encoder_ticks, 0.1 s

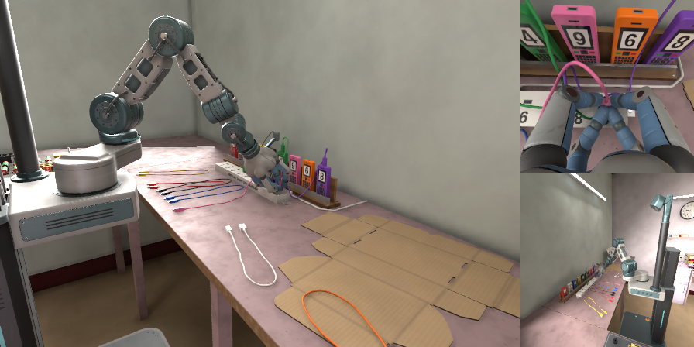R joints -46 88 34 120 -24 -5 97, 600 -81 46, 62 -1 -78, -55 -72 -42, 11, tips 0 -21 154, 18 0 155, 0 10 152, -6 0 150. Torso joints 579. Base. Camera -41 -921 416, 54 79 -30, 83 -56 1
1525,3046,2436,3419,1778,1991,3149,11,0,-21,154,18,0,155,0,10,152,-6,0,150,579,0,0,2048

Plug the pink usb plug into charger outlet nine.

1530,3032,2461,3405,1791,1989,3158,0,0,10,133,-26,0,116,0,-27,117,28,0,117,578,0,0,2048
